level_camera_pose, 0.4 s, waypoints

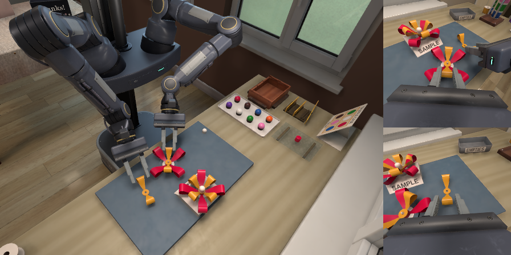R -123 689 395, 39 59 -71, -88 1 -47, 39. L -35 674 509, 2 58 -81, -100 0 -3, 26. Base. Camera 738, 5 74 67, 100 -7 0
R469672349539559429412501453039 L491669377502558419400500497026 B500500500

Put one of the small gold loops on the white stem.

R469673349539559429412500452023 L491669377501559419400500498041
